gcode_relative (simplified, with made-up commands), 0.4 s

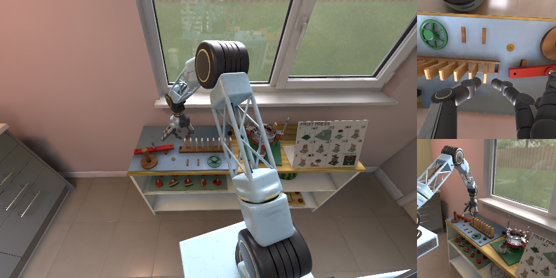R 783 120 152, -1 -4 -100, 26 96 -4, 21, tips 0 -24 175, 30 125 157, 0 20 178, -30 122 159. Camera 17 181 918, 66 -19 -72, -28 -96 0

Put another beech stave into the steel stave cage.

G91 G1 X0.1 Y0.0 Z-20.0 A0.0 B0.0 C0.0 S20.6
